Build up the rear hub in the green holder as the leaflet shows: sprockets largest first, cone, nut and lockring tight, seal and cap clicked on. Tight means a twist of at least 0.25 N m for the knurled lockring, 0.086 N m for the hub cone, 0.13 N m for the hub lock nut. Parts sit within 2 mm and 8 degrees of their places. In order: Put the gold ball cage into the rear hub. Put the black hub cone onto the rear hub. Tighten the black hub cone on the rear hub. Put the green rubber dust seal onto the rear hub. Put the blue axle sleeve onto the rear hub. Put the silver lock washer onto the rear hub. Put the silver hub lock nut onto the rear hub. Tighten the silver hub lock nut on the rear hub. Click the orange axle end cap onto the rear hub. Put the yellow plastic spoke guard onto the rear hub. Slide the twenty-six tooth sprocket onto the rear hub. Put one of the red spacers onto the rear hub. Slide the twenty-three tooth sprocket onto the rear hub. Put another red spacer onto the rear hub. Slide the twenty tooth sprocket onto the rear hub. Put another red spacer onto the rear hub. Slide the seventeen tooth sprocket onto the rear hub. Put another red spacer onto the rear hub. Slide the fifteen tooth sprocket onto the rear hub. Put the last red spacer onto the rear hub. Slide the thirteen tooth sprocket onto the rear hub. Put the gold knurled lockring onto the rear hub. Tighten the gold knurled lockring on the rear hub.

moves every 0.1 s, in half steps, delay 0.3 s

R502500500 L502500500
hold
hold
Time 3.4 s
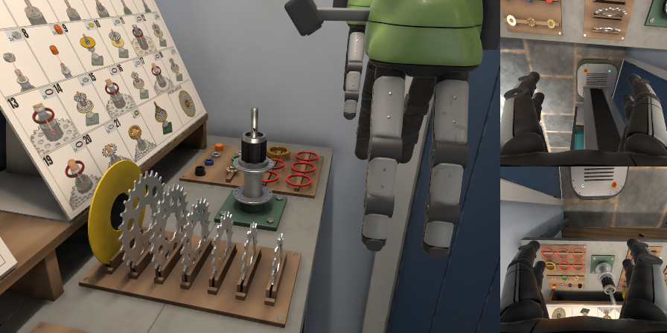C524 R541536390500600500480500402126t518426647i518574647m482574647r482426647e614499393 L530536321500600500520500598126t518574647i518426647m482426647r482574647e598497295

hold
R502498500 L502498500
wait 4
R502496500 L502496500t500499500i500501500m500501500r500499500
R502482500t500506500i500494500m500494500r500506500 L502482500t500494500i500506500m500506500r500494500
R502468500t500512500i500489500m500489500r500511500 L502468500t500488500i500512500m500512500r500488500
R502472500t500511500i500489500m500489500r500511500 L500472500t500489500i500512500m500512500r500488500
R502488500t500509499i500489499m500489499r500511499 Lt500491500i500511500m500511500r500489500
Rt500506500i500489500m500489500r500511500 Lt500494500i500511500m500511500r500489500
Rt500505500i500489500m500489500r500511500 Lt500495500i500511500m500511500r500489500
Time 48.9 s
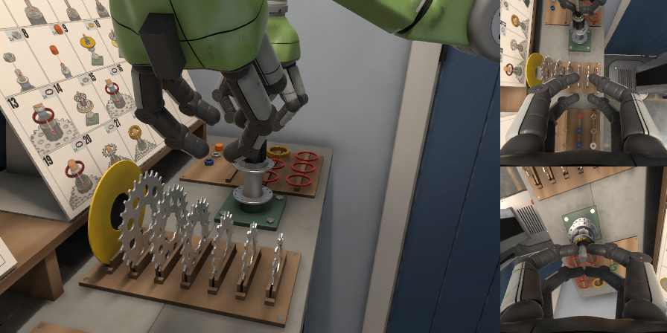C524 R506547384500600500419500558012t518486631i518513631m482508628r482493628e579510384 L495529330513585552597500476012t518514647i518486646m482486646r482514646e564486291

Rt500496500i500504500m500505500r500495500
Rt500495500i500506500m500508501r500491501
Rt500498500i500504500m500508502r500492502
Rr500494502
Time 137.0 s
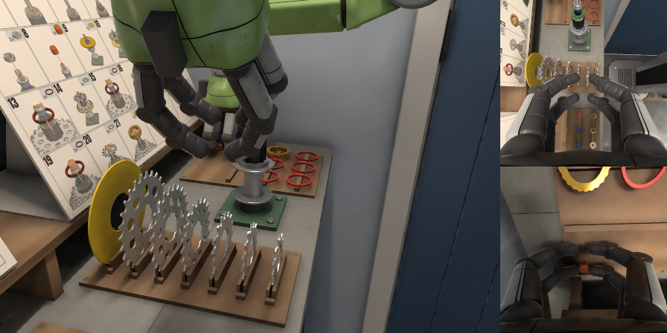C524 R490576436500600500475500403009t519487631i518512631m482514631r482485631e560496407 L496529330513585551597500476012t518514647i518486646m482486646r482514646e564487291

Rt499502497i500494496m500490495r500509496
Rt500505496i500491494m500488494r500511494
Ri500493496
Rt500502499i500496498e500516500 L498500500
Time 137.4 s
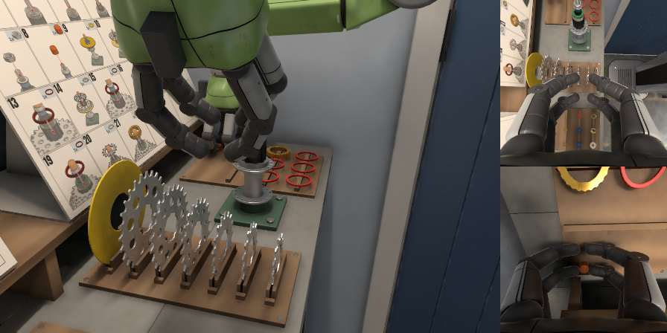C524 R490576436500600500475500403005t518488630i518509630m482514631r482486630e560496407 L495529330513585551597500476012t518514647i518486646m482486646r482514646e564487291

R502494500t500500501i500500501m500492496r500508496 L477508505
R504484499t500497502i500505503m500497499r500503499 L451516510
R502458498 L428520515
R504436491t500499501i500502501m500495498r500505498 L418528517500500500500
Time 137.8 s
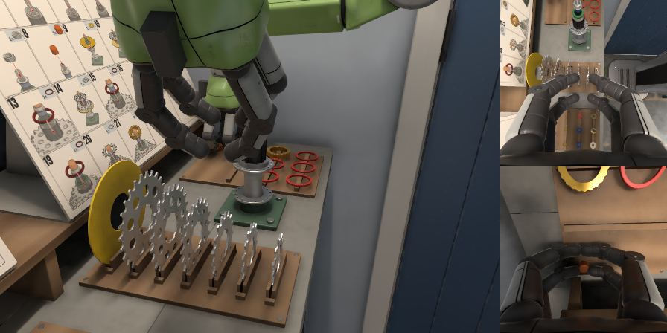C524 R491576436500600500475500403000t518491628i518504627m482513630r482487630e561498407 L494530331513585551597500476012t518514647i518486646m482486646r482514646e562488291

R509418474t500502499i500496498m500491496r500509496 L412528518
R515412454500500498500t500504497i500494496m500489494r500511494 L414528518500500502500
R523416434 L420528517
R526428421t500502499i500497498 L430528519
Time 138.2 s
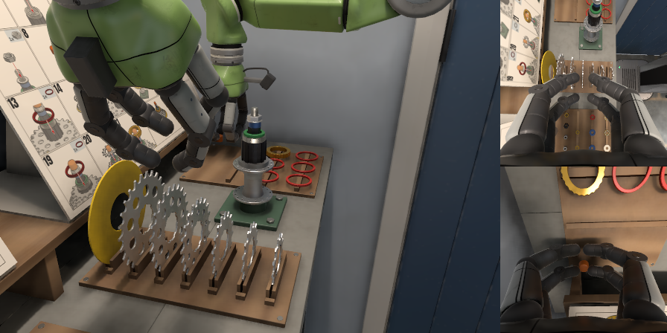C524 R491567435499600500475500403003t519489629i518507629m482513631r482486631e564499405 L480534334514585551597499475012t518514647i518486646m482486646r482514646e546486293

R529436414t500498502i500503502m500495498r500505498 L455530520
R527436415t500497502i500505502m500497498r500503498 L479530519
R529438414i500504502 L496522511
R529438412t500501500i500499500m500494497r500507497
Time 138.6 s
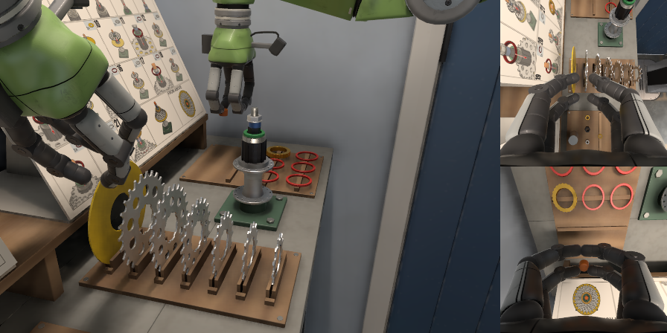C524 R495551422499600501475500403000t519491628i518504626m482513631r482487631e570500398 L464540338515584552597499475012t518514647i518486646m482486646r482514646e531482296

R530444410t500504498i500494497m500490495r500510495
R529450406m500490494
R531474404r500510494 L502500500
R531496402t500500499i500499500m500492496r500508496
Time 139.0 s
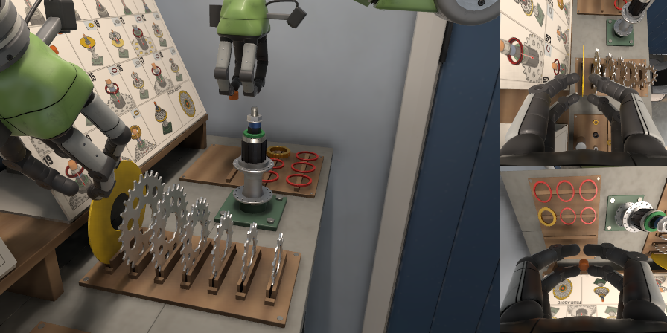C524 R500539405499600501475500403002t519489629i518507628m482513631r482487630e574498391 L462544340514585551597500475012t518514647i518486646m482486646r482514646e530483297

R527512415t500497501i500505502m500497498r500503498
R521514436
R515512464t500499501i500502501m500495498r500504498
Rt500502499i500496498m500491495r500508495
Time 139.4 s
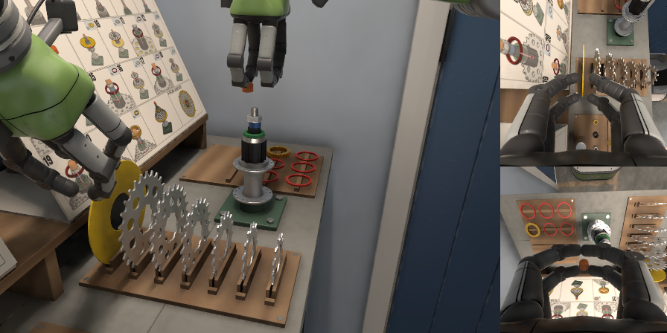C524 R506535385500600501475501403000t519491628i518504627m482513631r482487630e579499384 L462544340513585551597500475012t518514647i518486646m482486646r482514646e530483297

Rt500504498i500494497m500489495r500510495
Rm500489494
hold
Rt499500500i500500501m500492496r500508496
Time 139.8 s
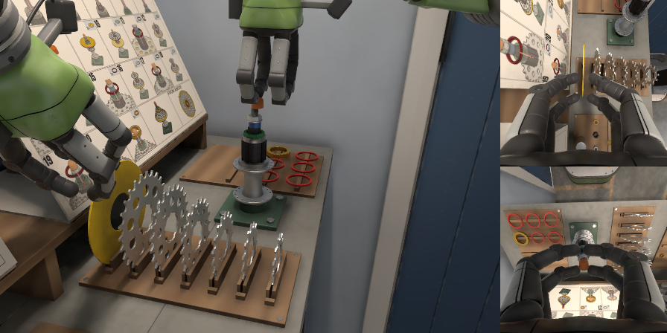C524 R508537379500600500475500403000t519490628i518505627m482513631r482487630e581500382 L462544340513585551597500475012t518514647i518486646m482486646r482514646e530483297

Rt500497502i500505503m500497499r500503499
R500498502m500497498 L503502504
R498498502t500499501i500502501m500495498r500505498 L504512511
R496500503t500502498i500496497m500492495r500509495 L505520515
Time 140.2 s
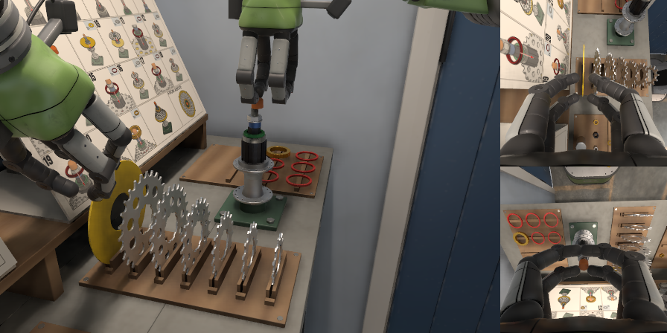C524 R508537379500600500475500403000t518490628i518505628m482513631r482487631e581500382 L462544340513585551597500475012t518514647i518486646m482486646r482514646e530483297

R498504502t500504497i500493496m500490494r500511494e496498501 L507522515
R502506502e498498500 L506518511t500495500i500504500m500504500r500496500
R504506501t500502499i500497498e500498502 L506512509
R504508499t500498502i500503502m500495498r500505498e500500500 Lt500495500i500504500m500504500r500496500
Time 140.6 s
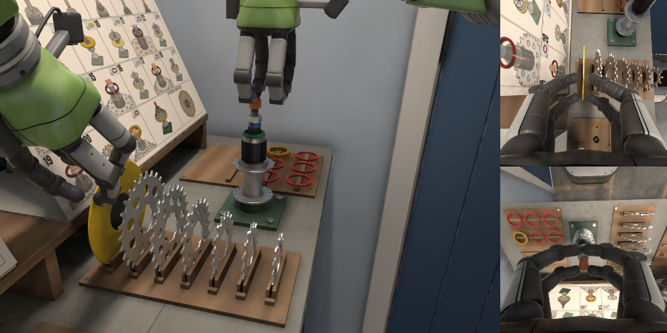C524 R507537379500600500475500403000t518491628i518504627m482513631r482487631e580500382 L463548343513585551597500475012t518514647i518486646m482486646r482514646e530484298

R502510500t500497502i500505502m500497498r500503498e500500500 L502500502t500495500i500505500m500505500r500495500
Rt500497502i500505503 Lt500495500
Rt500496501i500506502m500500499r500500499 Lt500496500i500505500m500505500r500495500
Rt500496501i500508502m500502500r500498500 Lt500499499i500502499m500502499r500499499
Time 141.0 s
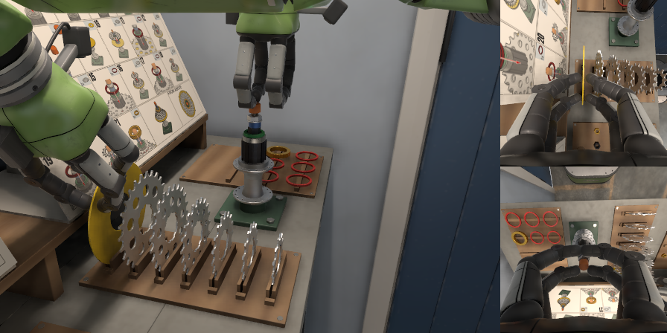C524 R507539379500600500475500403002t518489629i518507628m482513631r482487630e581500382 L463550344513585552597500475001t518508647i518491647m482491647r482509646e530485299

Rt500496501i500508502m500503501r500497501 L502498502t500491495i500513493m500513493r500488494
R504492501i500506501m500504501r500497501 Lt500483490i500524486m500524486r500477486
R506482501 Lt500478487i500530481m500530481r500470481
R506480499t500507500i500495500m500495500r500505500 Lm500529482r500472482
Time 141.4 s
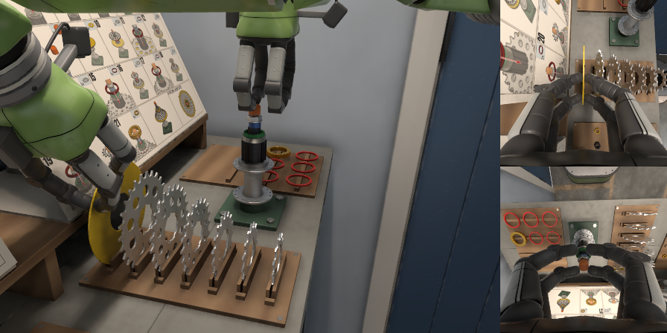C524 R507539379500600500475500403013t518485630i518514630m482514630r482485630e581500382 L463550344513585552597500475000t518507647i518492646m482493646r482507646e530485299

Rt500506500i500495500m500495500r500505500e502484502 Lr500472483
Rt500506500i500495500m500495500r500505500
R502500502t500504500i500495500m500495500r500505500e500490502 Le496500501
Ri500495500m500495500r500505500
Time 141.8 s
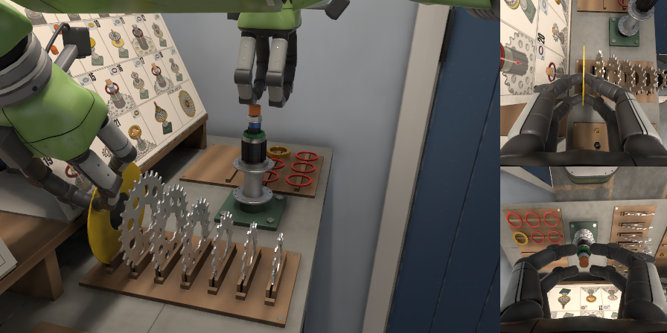C524 R507537379500600500475500403009t518489631i518513631m482513631r482487631e581498382 L463550344513585551597500475000t518505646i518494645m482494645r482506645e530485299

Rt500503500i500495500m500495500r500505500
Rt500504500i500495500m500495500r500505500
Rt500500499i500498499m500498499r500502499
Rt500503498i500494497m500494497r500506497
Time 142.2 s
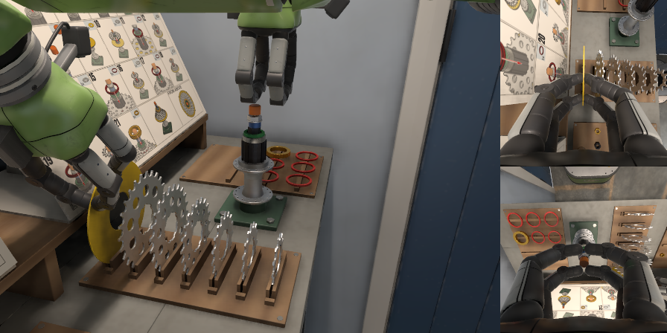C524 R507537379500600500475500403000t518492631i518508631m482508631r482492631e581496382 L463550344513585551597500475000t518505646i518494645m482494645r482506645e530485299

Rt500502498i500495497m500495497r500504497
R502500500i500496498m500496498r500504498
R502502500
R502504500
R504504499
R504506501t500502499i500497498r500503498
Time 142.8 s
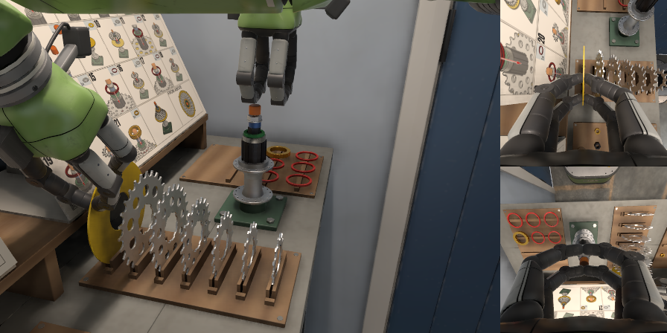C524 R507537379500600500475500403000t518493630i518506631m482506631r482494631e581497382 L463550344513585551597500475000t518505646i518494645m482494645r482506645e530485299

R502508502m500497498
R502510502
R502512502
R502514502t500501499
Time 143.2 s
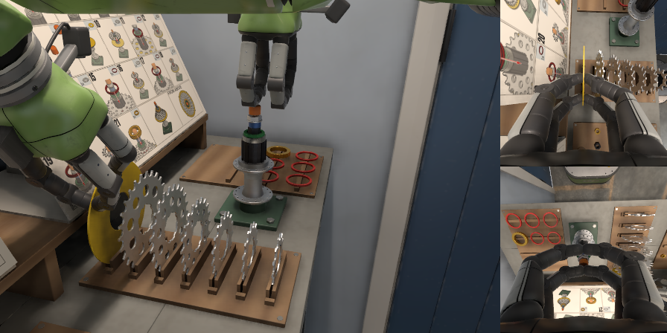C524 R508538379500600500475500403000t518493630i518506631m482506631r482494630e582498382 L463550344513585551597500475000t518505646i518494645m482494645r482506645e530485299

Rm500498500r500502500
R502510502i500498498m500498500r500502500
R502504502
R502496502
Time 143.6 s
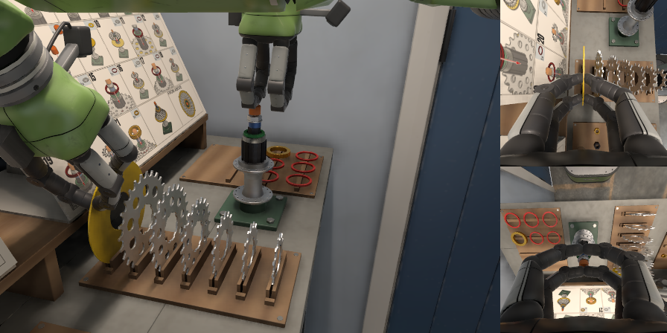C524 R507539379499600500475500403000t518493630i518506630m482506629r482494629e582498382 L463550344513585552597500475000t518505646i518494645m482494645r482505645e530485299

R502486502
R502482502
hold
hold
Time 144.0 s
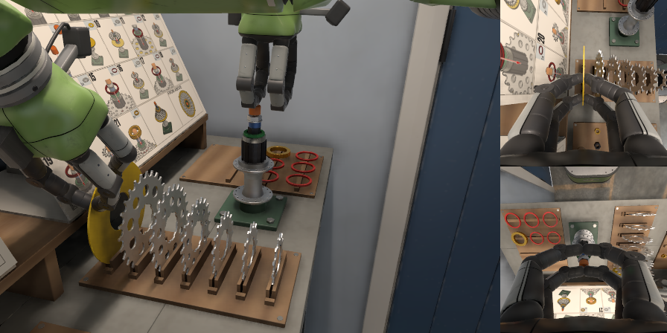C524 R507538379500600500475500403000t518493630i518506630m482507630r482494630e582497382 L463550344513585551597500475000t518505646i518494645m482494645r482506645e530485299

hold
hold
R500496512500496500500 L503466505r500473484
R501492524498488500500i500498499m500498499r500502499 L504430509
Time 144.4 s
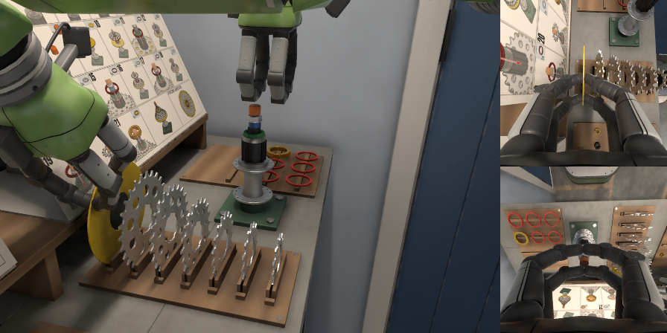C524 R508536379500600500475500403000t518493630i518506630m482507630r482494630e581496382 L463550344513585551597500475000t518505646i518494645m482494645r482505645e530485299

R502490528498466500500t500496500i500503500m500504500r500496500 L505402515
R502490528500442500500t500487501i500514501m500514501r500486501 L512398516
R501492533500430502500t500481501i500520501m500520501r500480501 L512410516500500498500
R500492539500424502500t500484501 L513434514503496493500
